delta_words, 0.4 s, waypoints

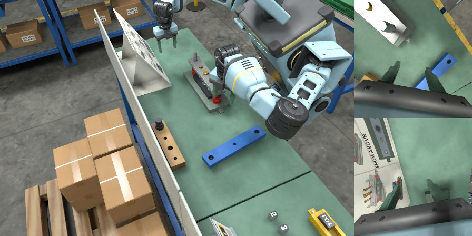R -107 838 1244, 1 100 0, 92 -1 39, 70. L 132 811 830, -1 100 0, 80 1 -59, 65. Base. Camera 1811, -5 74 67, 100 7 0

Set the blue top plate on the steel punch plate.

R right 0 tipaway 0 L right 26 down 53 near 111 cw 17 open 12 B500500500
